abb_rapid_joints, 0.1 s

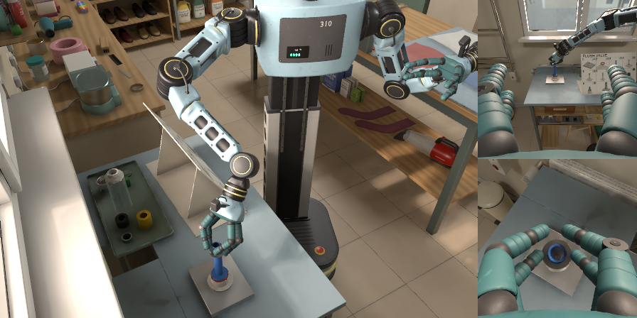R joints 81 44 -109 85 -143 65 12, 622 -329 181, 55 -41 -73, -59 -81 1, 12, tips 19 -16 128, 19 12 128, -19 24 131, -19 -26 131. L joints -11 20 50 130 -59 96 -137, 331 272 450, 40 -92 -7, -92 -40 -2, 112, tips 19 66 131, 19 -66 131, -19 -66 131, -19 66 131. Torso joints 813. Base. Camera 1267 -291 1015, -76 4 -65, 8 100 -3
T_ROB_R: MoveAbsJ [80.6,43.8,-108.9,85.1,-143.5,65.2,11.6], vmax, fine, tool0;
T_ROB_R: g_MoveTo 12.3;
T_ROB_R: Set_thumb [18.6,-16.4,128.5];
T_ROB_R: Set_index [18.6,12.1,127.8];
T_ROB_R: Set_middle [-18.6,24.2,130.7];
T_ROB_R: Set_ring [-18.6,-25.7,130.7];
T_ROB_L: MoveAbsJ [-11.1,20.1,50.5,129.7,-59.5,96.1,-137.2], vmax, fine, tool0;
T_ROB_L: g_MoveTo 111.7;
T_ROB_L: Set_thumb [18.6,66.1,131.0];
T_ROB_L: Set_index [18.6,-66.2,131.0];
T_ROB_L: Set_middle [-18.6,-66.2,131.0];
T_ROB_L: Set_ring [-18.6,66.2,131.0];
Set_torso [812.6];
Set_base [0.0,0.0,0.0];

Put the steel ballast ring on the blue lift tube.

T_ROB_R: MoveAbsJ [75.8,39.6,-111.2,78.1,-146.5,60.3,15.7], vmax, fine, tool0;
T_ROB_R: g_MoveTo 12.1;
T_ROB_R: Set_thumb [18.6,-17.0,128.6];
T_ROB_R: Set_index [18.6,12.6,127.9];
T_ROB_R: Set_middle [-18.6,13.0,127.9];
T_ROB_R: Set_ring [-18.6,-13.9,128.0];
